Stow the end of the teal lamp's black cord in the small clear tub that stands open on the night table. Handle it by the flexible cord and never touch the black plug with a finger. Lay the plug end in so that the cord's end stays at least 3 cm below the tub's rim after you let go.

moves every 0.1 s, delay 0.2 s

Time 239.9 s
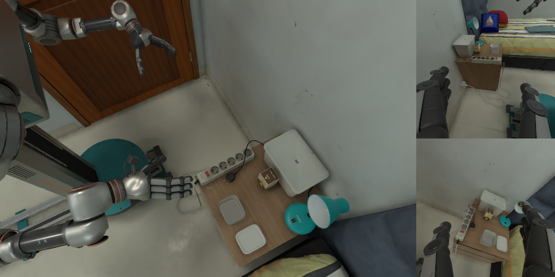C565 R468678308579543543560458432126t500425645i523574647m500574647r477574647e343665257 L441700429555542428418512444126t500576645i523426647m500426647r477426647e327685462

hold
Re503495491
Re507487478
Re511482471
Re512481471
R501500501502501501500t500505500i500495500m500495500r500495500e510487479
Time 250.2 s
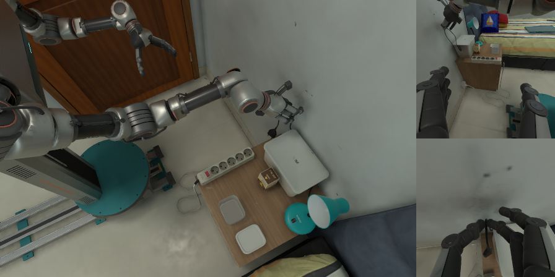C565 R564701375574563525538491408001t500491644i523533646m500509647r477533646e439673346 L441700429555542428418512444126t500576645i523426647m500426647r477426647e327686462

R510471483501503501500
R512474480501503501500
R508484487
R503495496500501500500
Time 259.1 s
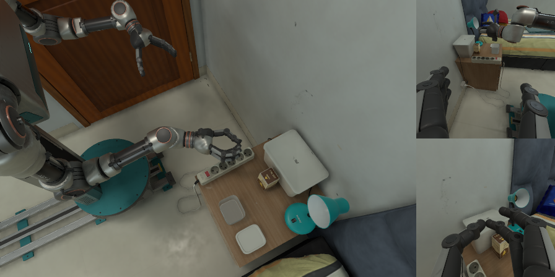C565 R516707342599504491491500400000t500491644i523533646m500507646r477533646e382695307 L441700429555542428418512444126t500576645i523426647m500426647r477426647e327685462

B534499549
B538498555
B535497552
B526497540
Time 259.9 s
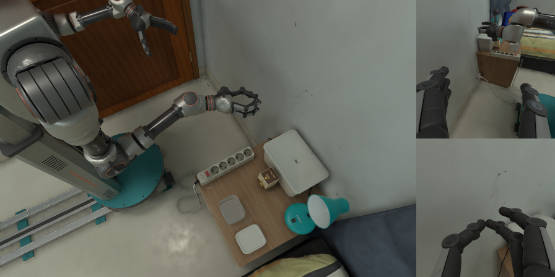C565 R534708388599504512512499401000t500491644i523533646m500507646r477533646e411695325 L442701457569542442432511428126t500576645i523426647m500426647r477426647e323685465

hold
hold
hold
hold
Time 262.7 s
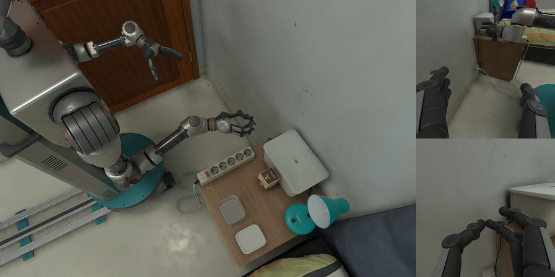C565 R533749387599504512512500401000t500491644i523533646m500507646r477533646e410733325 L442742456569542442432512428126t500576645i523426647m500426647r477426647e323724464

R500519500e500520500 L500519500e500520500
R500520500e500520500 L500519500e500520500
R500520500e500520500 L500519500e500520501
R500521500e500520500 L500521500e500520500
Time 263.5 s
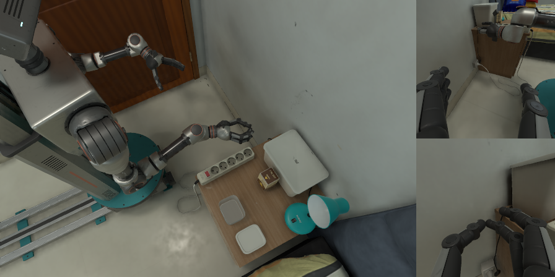C565 R533766387599503512512500401000t500491644i523533646m500507646r477533646e410751325 L442759456569542442432512428126t500576645i523426647m500426647r477426647e323742464

R500520500e500520500 L500520500e500520500
R500520500e500520500 L500521500e500520500
R500519500e500520500 L500520500e500520500
R500520500e500520500 L500520500e500520500
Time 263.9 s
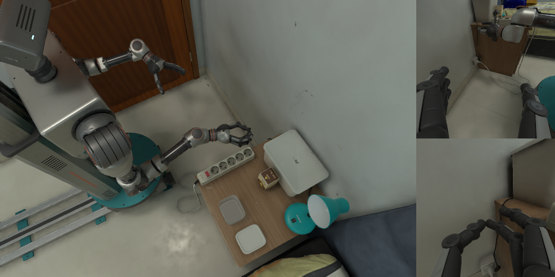C565 R533776387599503512512500401000t500491644i523533646m500507646r477533646e410760325 L442768456569542442432512428126t500576645i523426647m500426647r477426647e323751464

R500520500e500520500 L500520500e500520500
R500520500e500520500 L500520500e500520500
R500519500e500520500 L500519500e500520500
R500520500e500520500 L500520500e500520500
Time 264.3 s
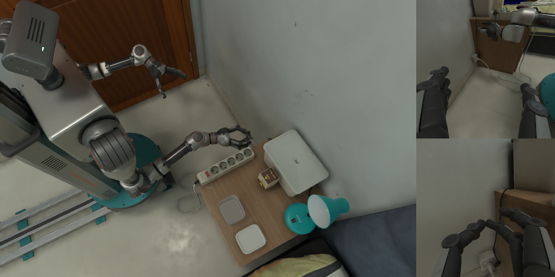C565 R533784387599503512512500401000t500491644i523533646m500507646r477533646e410769325 L442777456569542442432512428126t500576645i523426647m500426647r477426647e323760464

R500521500e500520500 L500520500e500520500
R500520500e500520500 L500519500e500520501
R500519500e500520499 L500519500e500520501
R500520500e500520500 L500520500e500520500
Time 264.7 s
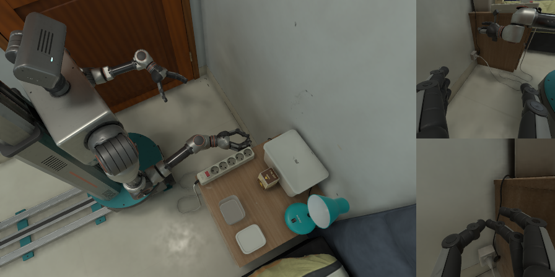C565 R533793387599504512512500401000t500491644i523533646m500507646r477533646e410778325 L442786456569542442432512428126t500576645i523426647m500426647r477426647e323769464

R500520500e500520500 L500520500e500520500
R500518500e500520499 L500519500e500520500
R500516500e500520499 L500516500e500520501
R500513500e500518499 L500513500e500517502
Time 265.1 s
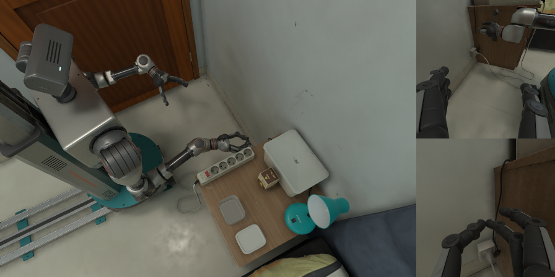C565 R533801387599504512512500401000t500491644i523533646m500507646r477533646e410787325 L442794456569542442432512428126t500576645i523426647m500426647r477426647e323778464

R500509500e500513499 L500510500e500512501
R500506500e500507499 L500506500e500507500
R500504500 L500503500
hold
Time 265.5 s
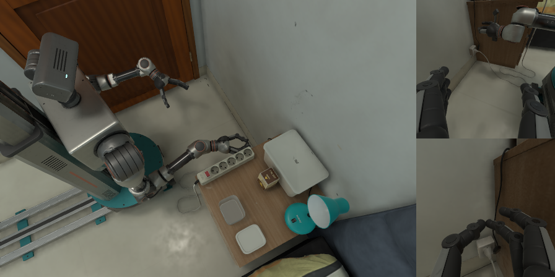C565 R533806387599503512512500401000t500491644i523533646m500507646r477533646e410794325 L442800456569542442432512428126t500576645i523426647m500426647r477426647e323785465

hold
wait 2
Re509501491
Re516501483
R500501500500501500500t500487500i500487500m500513500r500487500e516501486
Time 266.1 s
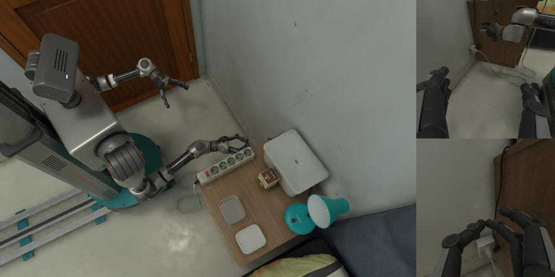C565 R533807387599503512512500401000t500491644i523533646m500507646r477533646e410795325 L442800456569542442432512428126t500576645i523426647m500426647r477426647e323785465

R502501501500504500500
R505501502500508501500m500511501
R507501504500512501500
R508502505500516501500e507499536
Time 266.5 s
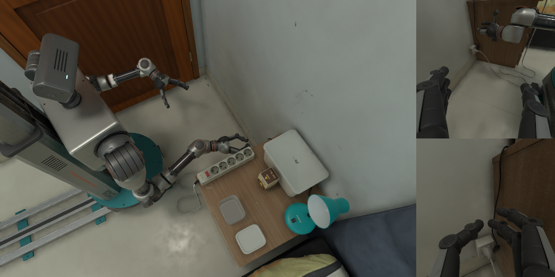C565 R534808387600503509509499400012t500484644i523525647m500515646r477525647e416795320 L442800456569542442432512428126t500576645i523426647m500426647r477426647e323786465

R509502505501518501500m500501500e512497539
R510502505501518501500e513495542
R510502506500518502500e518494539
R509502506500519502500e526493534
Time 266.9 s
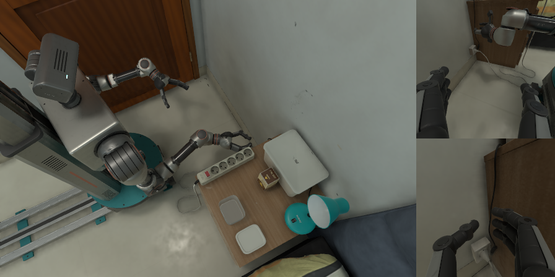C565 R537808388599505491491500400023t500479644i523520646m500519647r477520646e419795335 L442800456569542442432512428126t500576645i523426647m500426647r477426647e323785465

R510502505500519502500e531491532
R510502505500518502500e533487531
R510501505501518501500e535484532
R512501504501518501500e537481532
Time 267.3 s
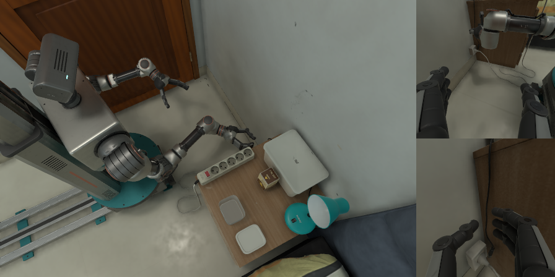C565 R542809389592507460460500408024t500478644i523520646m500520647r477520646e430792350 L442800456569542442432512428126t500576645i523426647m500426647r477426647e323786465

R515502500500515502500e535480529
R518503496500513502500e531479525
R519504493501510501500
R519503492501506500500
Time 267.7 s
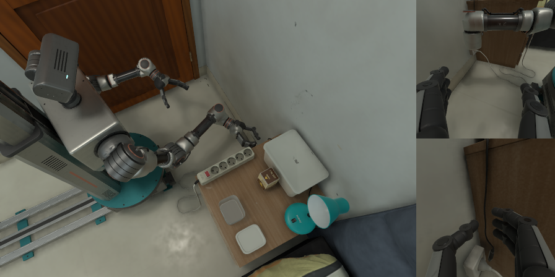C565 R547810390579508439438500421024t500478644i523520646m500520647r477520646e446784363 L442800456569542442432512428126t500576645i523426647m500426647r477426647e323785465

R515502491500503500500
R511502492
R509502493
R508501494501500501500
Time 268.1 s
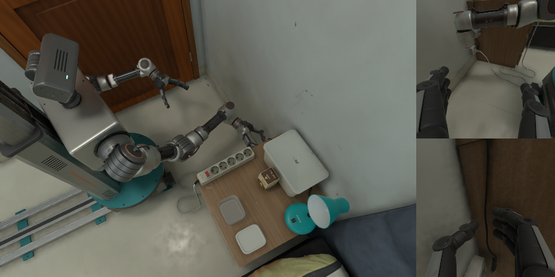C565 R554811386571508430430500428024t500478644i523520646m500520647r477520646e457777368 L442800456569542442432512428126t500576645i523426647m500426647r477426647e323786465

R505501496
R502500498500500500500
hold
hold
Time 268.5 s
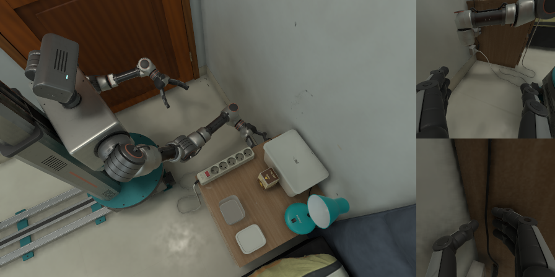C565 R557812383571509430430500429024t500478644i523520646m500520647r477520646e458777367 L442800456569542442432512428126t500576645i523426647m500426647r477426647e323786465

Rt500510500m500489500
Rt500514500m500487499
Rm500488499
hold
hold
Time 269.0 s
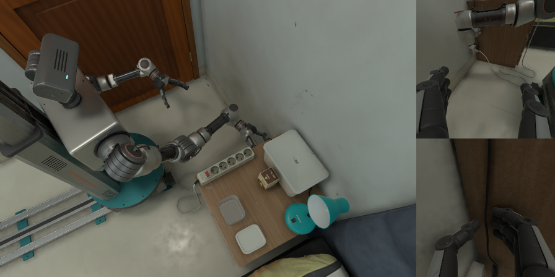C565 R557812383571509430430500429012t500484645i523520646m500513647r477520646e458777367 L442800456569542442432512428126t500576645i523426647m500426647r477426647e323786465

hold
hold
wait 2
R497496504
R494491507
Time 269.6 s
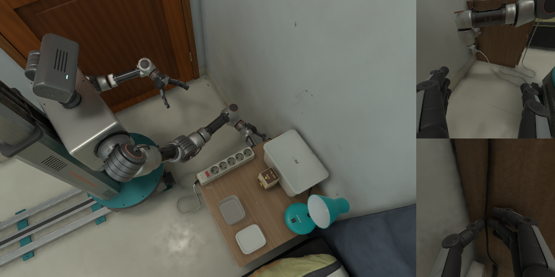C565 R557812383571509430430500429001t500490645i523520646m500509646r477520646e458777367 L442800456569542442432512428126t500576645i523426647m500426647r477426647e323786465

R493486508501497501500
R493483508502494503500
R494481508503492505500
R495480507504490505500e481514483
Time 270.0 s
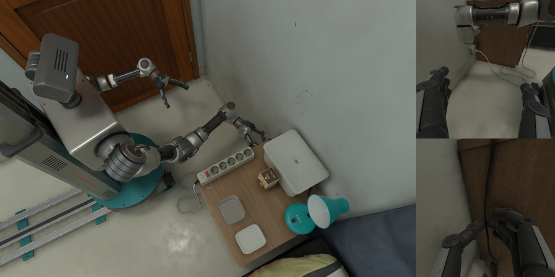C565 R555808386572510432431500427001t500490645i523520646m500509646r477520646e455779366 L442800456569542442432512428126t500576645i523426647m500426647r477426647e323786465

R496483505504490504500
R498488503502492503500
R499494502
R500498500500499500500
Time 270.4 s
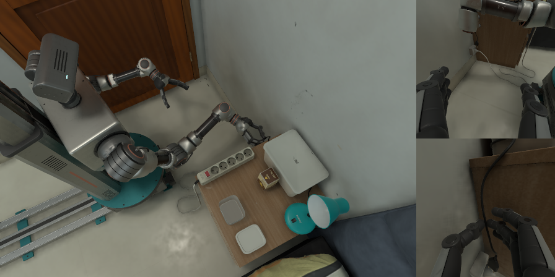C565 R553800389580519443442500419001t500490645i523520646m500509646r477520646e447785361 L442800456569542442432512428126t500576645i523426647m500426647r477426647e323786465

hold
hold
hold
hold
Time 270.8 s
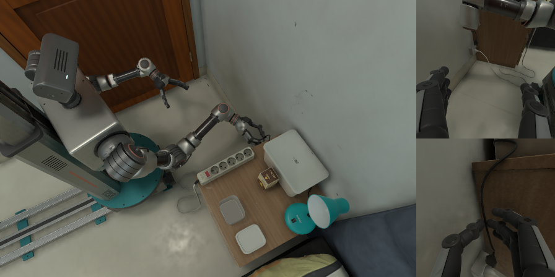C565 R553799389582521446445500417001t500490645i523520646m500509646r477520646e445786359 L442800456569542442432512428126t500576645i523426647m500426647r477426647e323786465

hold
hold
hold
hold
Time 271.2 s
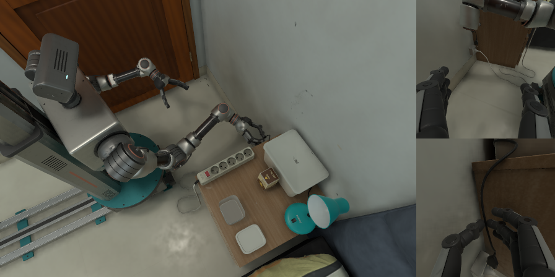C565 R553799389582520446445500417001t500490645i523520646m500509646r477520646e445786359 L442800456569542442432512428126t500576645i523426647m500426647r477426647e323786465

hold
hold
hold
hold
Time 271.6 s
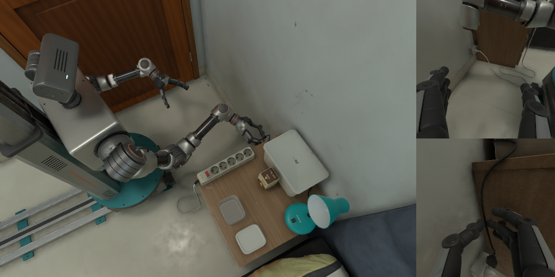C565 R553799389582520446445500417001t500490645i523520646m500509646r477520646e445786359 L442800456569542442432512428126t500576645i523426647m500426647r477426647e323786465

hold
hold
hold
hold
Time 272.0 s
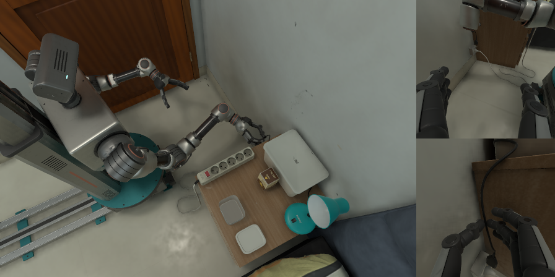C565 R553799389582520446445500417001t500490645i523520646m500509646r477520646e445786359 L442800456569542442432512428126t500576645i523426647m500426647r477426647e323786465

hold
R500499500 L500498500
R500496500e500495500 L500496500e500496500
R500492500e500491500 L500493500e500491500
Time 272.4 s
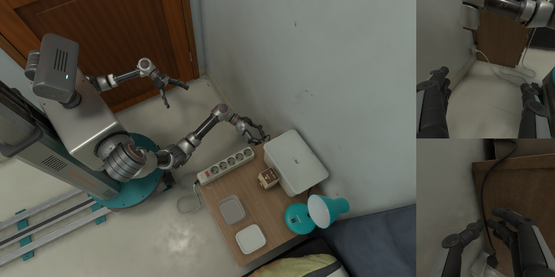C565 R553799389582520446445500417001t500490645i523520646m500509646r477520646e445786359 L442800456569542442432512428126t500576645i523426647m500426647r477426647e323786465

R500489500e500488500 L500489500e500488500
R500486500e500486500 L500486500e500486500
R500483500e500483500 L500483500e500483499
R500480500e500480500 L500481500e500481500
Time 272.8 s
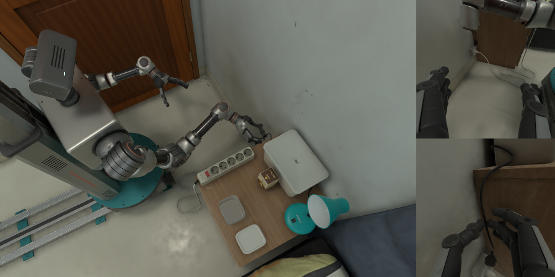C565 R553795389582520446445500417001t500490645i523520646m500509646r477520646e445782359 L442797456569542442432512428126t500576645i523426647m500426647r477426647e323782465

R500478500e500479500 L500478500e500479501
R500475500e499479501 L500475500e500478502
R500475500e499479501 L500475500e500479501
R500477500e500480500 L500477500e500479501
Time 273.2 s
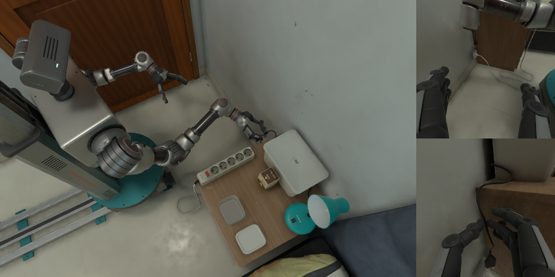C565 R553787389582521446445500417001t500490645i523520646m500509646r477520646e445774359 L442788456569542442432512428126t500576645i523426647m500426647r477426647e323774465

R500480500e500480500 L500480500e500480500
R500481500e500480500 L500481500e500480500
R500480500e500480500 L500480500e500480500
R500481500e500480500 L500481500e500480499
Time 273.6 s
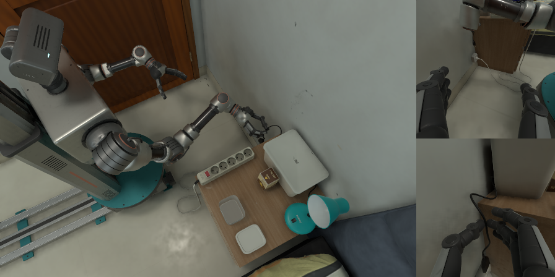C565 R553776389582521446445500417001t500490645i523520646m500509646r477520646e445765360 L442778456569542442432512428126t500576645i523426647m500426647r477426647e323765465

R500480500e500480500 L500481500e500480499
R500479500e500480500 L500479500e500480500
R500480500e500480500 L500479500e500480500
R500481500e500480500 L500481500e500480500
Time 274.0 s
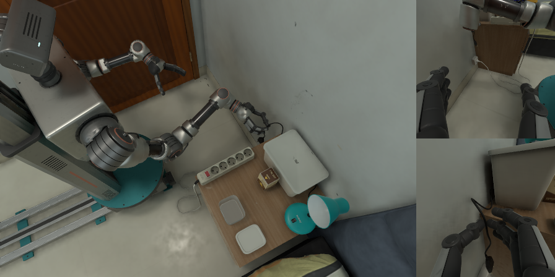C565 R553766389582520446445500417001t500490645i523520646m500509646r477520646e445756360 L442768456569542442432512428126t500576645i523426647m500426647r477426647e323756465

R500481500e500480500 L500482500e500480500
R500479500e500480500 L500479500e500480500
R500479500e500480500 L500479500e500480500
R500480500e500480500 L500480500e500480500
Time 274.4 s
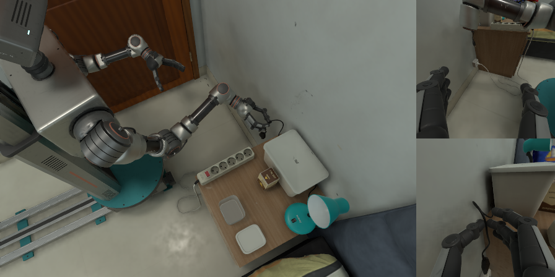C565 R553758389582521446445500417001t500490645i523520646m500509646r477520646e445747360 L442759456569542442432512428126t500576645i523426647m500426647r477426647e323747465

R500481500e500480500 L500481500e500480500
R500481500e500480500 L500481500e500480500
R500481500e500480500 L500481500e500480500
R500480500e500480500 L500481500e500480500
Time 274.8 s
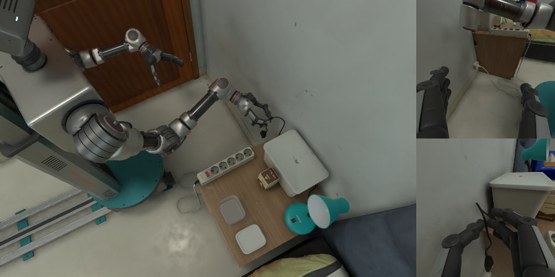C565 R553749389582521446445500417001t500490645i523520646m500509646r477520646e445738360 L442750456569542442432512428126t500576645i523426647m500426647r477426647e323738465

R500479500e500480500 L500479500e500480500
R500479500e500480500 L500479500e500480500
R500480500e500480500 L500480500e500480500
R500481500e500480500 L500481500e500480499
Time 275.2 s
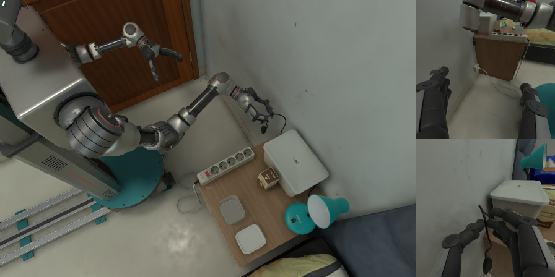C565 R553740389582521446445500417001t500490645i523520646m500509646r477520646e445730360 L442741456569542442432512428126t500576645i523426647m500426647r477426647e323729465

R500480500e500480500 L500480500e500480500
R500480500e500480500 L500480500e500480500
R500480500e500480500 L500480500e500480500
R500479500e500480500 L500479500e500480500
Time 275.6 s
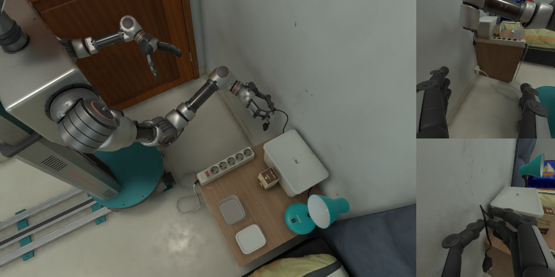C565 R553731389582521446445500417001t500490645i523520646m500509646r477520646e445721360 L442733456569542442432512428126t500576645i523426647m500426647r477426647e323720465

R500480500e501480500 L500481500e500480500
R500481500e501480499 L500481500e500480499
R500480500e500480500 L500480500e500480500
R500480500e500480500 L500480500e500480500
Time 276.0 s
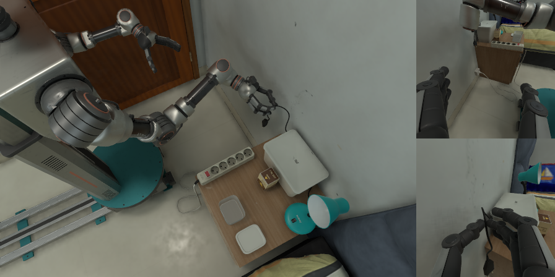C565 R553723389582521446445500417001t500490645i523520646m500509646r477520646e445712360 L442725456569542442432512428126t500576645i523426647m500426647r477426647e323712465

R500480500e500480500 L500480500e500480500
R500479500e500480500 L500479500e500480500
R500480500e500480500 L500480500e500480500
R500480500e500480500 L500481500e500480500
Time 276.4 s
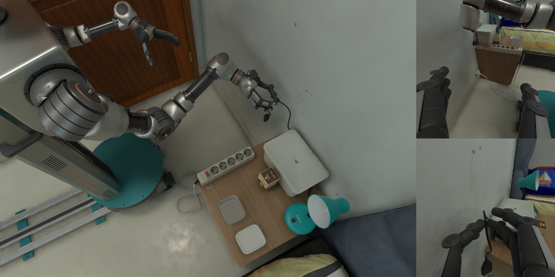C565 R553715389582521446445500417001t500490645i523520646m500509647r477520646e445703360 L442716456569542442432512428126t500576645i523426647m500426647r477426647e323703465

R500480500e500480500 L500480500e500480500
R500481500e500480500 L500481500e500480499
R499483500e500480500 L500483500e500480498
R499486500e500481500 L500487500e500482498
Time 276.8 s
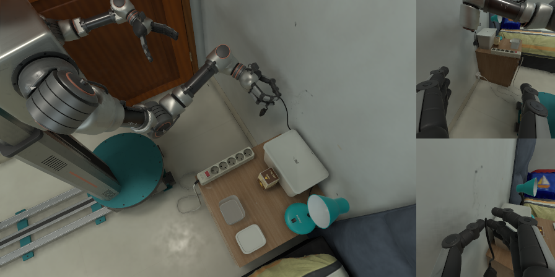C565 R553705389582521446445500417001t500490645i523520646m500509647r477520646e445694360 L442706456569542442432512428126t500576645i523426647m500426647r477426647e323694465

R500490500e500486500 L499490500e500487499
R500493500e501492500 L499493500e499492499
L500496500
R500498501
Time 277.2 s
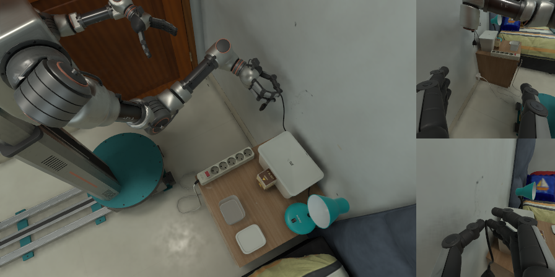C565 R553699389582521446445500417002t500490645i523520646m500509647r477520646e445686360 L442701456569542442432512428126t500576645i523426647m500426647r477426647e323686465

hold
hold
hold
hold
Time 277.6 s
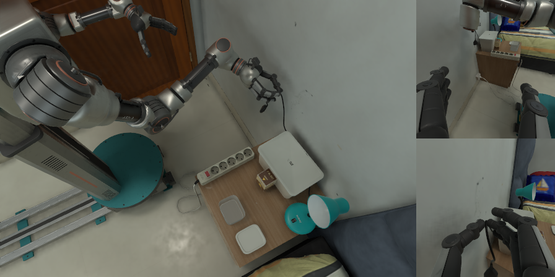C565 R553699389582521446445500417002t500490645i523520646m500509647r477520646e445686359 L442700456569542442432512428126t500576645i523426647m500426647r477426647e323686465

hold
hold
hold
hold
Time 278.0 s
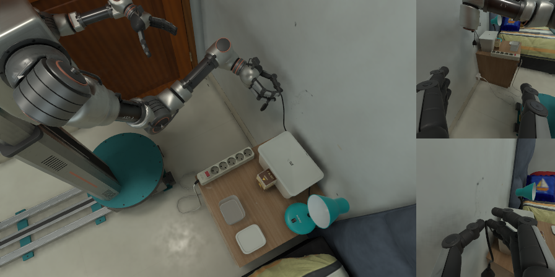C565 R553699389582521446445500417002t500490645i523520646m500509647r477520646e445686359 L442700456569542442432512428126t500576645i523426647m500426647r477426647e323686465

hold
hold
hold
hold
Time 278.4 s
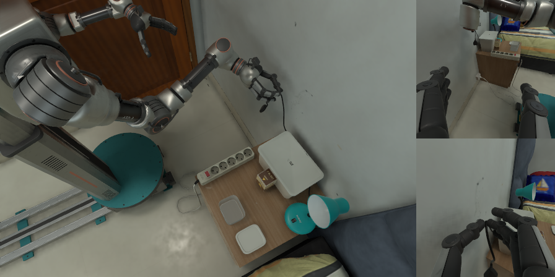C565 R553699389582521446445500417002t500490645i523520646m500509647r477520646e445686359 L442700456569542442432512428126t500576645i523426647m500426647r477426647e323686465

hold
hold
hold
hold
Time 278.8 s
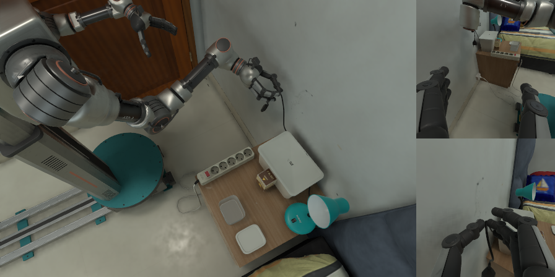C565 R553699389582521446445500417002t500490645i523520646m500509647r477520646e445686359 L442700456569542442432512428126t500576645i523426647m500426647r477426647e323686465

hold
hold
hold
hold
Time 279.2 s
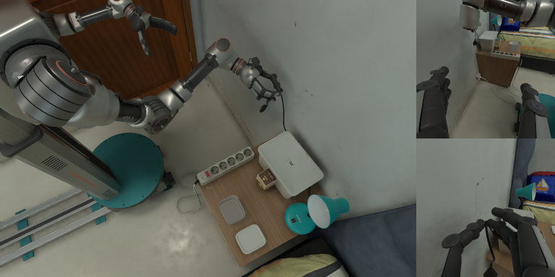C565 R553699389582521446445500417002t500490645i523520646m500509647r477520646e445686359 L442700456569542442432512428126t500576645i523426647m500426647r477426647e323686465

hold
hold
hold
hold
